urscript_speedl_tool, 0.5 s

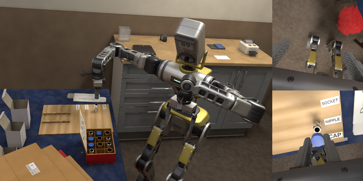R -141 870 1387, 0 100 0, -18 0 98, 25. L 274 732 996, 0 100 0, -80 0 59, 110. Base. Camera 995, 5 50 86, 99 -11 0

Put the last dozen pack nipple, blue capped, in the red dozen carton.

speedl(in_tool([0.002, -0.002, 0.061, 0.00, 0.00, 0.00]), a=5) # right
rq_move(255) # right
speedl(in_tool([0.000, 0.000, 0.000, 0.00, 0.00, 0.00]), a=5) # left
rq_move(0) # left
set_base([0.000, 0.000, 0.000])
